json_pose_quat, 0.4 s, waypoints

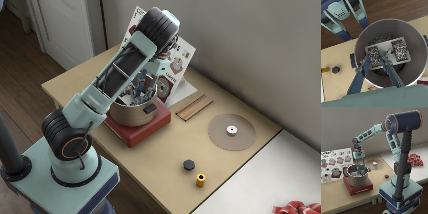R 446 78 179, -44 11 -89, 24 97 0, 35. Base. Camera -314 -543 1160, 56 39 -73, 58 -82 0
{"arm": {"position": [0.446, 0.078, 0.179], "rotation": [0.232, -0.117, -0.965, -0.029], "gripper": 0.035}, "base": [0.000, 0.000, 0.000]}

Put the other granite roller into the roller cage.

{"arm": {"position": [0.446, 0.078, 0.177], "gripper": 0.045}}
